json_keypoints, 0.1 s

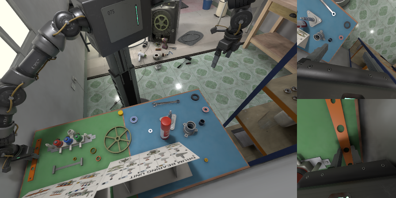R 186 -823 13, 0 0 -100, -38 -92 0, 28. L 564 288 384, 0 0 -100, 0 100 0, 110. Base. Camera 803 -338 852, -49 32 -81, 61 79 -6
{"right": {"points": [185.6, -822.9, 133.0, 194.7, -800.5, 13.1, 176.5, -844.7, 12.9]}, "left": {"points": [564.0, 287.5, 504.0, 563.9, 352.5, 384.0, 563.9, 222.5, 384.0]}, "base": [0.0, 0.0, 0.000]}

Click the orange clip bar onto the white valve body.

{"right": {"points": [185.6, -822.9, 136.7, 189.5, -813.5, 16.7, 181.9, -832.0, 16.7]}, "left": {"points": [563.9, 287.8, 503.9, 564.0, 352.8, 383.9, 564.0, 222.8, 383.9]}}
